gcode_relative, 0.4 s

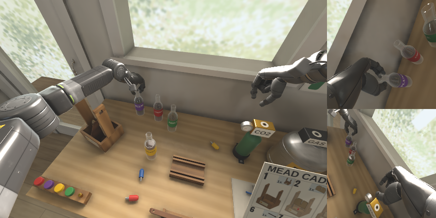R 374 -341 361, 0 0 -100, 99 17 0, 11, tips 15 29 124, 15 65 126, 6 44 74, -10 40 66, -22 39 60. L 675 84 178, 20 16 -97, -62 78 0, 18, tips 15 -31 123, 24 -65 125, 7 -62 124, -10 -42 56, -22 -42 51. Base. Head -5 46. Camera 74 -9 656, 69 -6 -72, -9 -100 0

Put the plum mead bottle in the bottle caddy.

T1 G91 G1 X-0.3 Y0.1 Z0.1 A0.0 B0.0 C0.0 S10.4
T2 G91 G1 X-34.8 Y41.4 Z64.2 A0.2 B0.1 C-2.3 S1.7
T2 M100 (thumb) 1.0 -6.3 -1.6
T2 M100 (index) -0.9 2.1 -1.1
T2 M100 (middle) -1.1 2.9 -1.8
T2 M100 (ring) 0.5 -1.5 -1.5
